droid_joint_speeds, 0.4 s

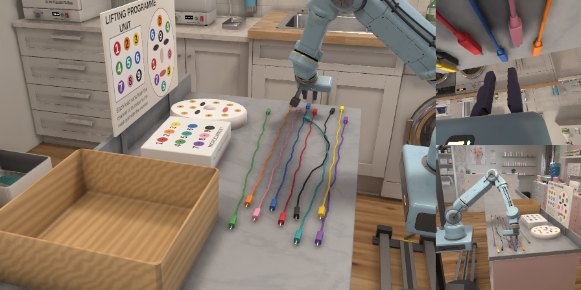R joints -12 46 -48 117 -5 17 66, 476 -280 47, -1 -57 -82, 100 -2 0, 20. Torso joints 506. Base. Camera 342 1142 554, 26 -86 -44, -96 -29 0

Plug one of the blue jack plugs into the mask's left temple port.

[0.05, 0.06, 0.05, 0.01, 0.04, -0.10, 0.02, 0.72, 0.000, 0.000, 0.000, 0.000]
